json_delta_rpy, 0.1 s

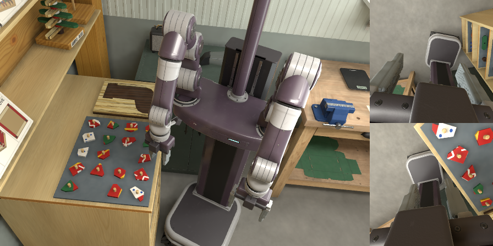R 337 -147 211, 0 0 -100, -6 -100 0, 46. L 394 208 235, 0 0 -100, 0 -100 0, 94. Base. Camera 950 193 1127, -64 -27 -72, -45 89 7

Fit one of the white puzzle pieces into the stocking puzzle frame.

{"right": {"position": {"x": 8.5, "y": -5.8, "z": -18.6}, "rotation": {"roll": -0.2, "pitch": -0.3, "yaw": -1.9}, "grip": 0.27}, "left": {"position": {"x": 0.5, "y": -0.1, "z": -0.2}}}
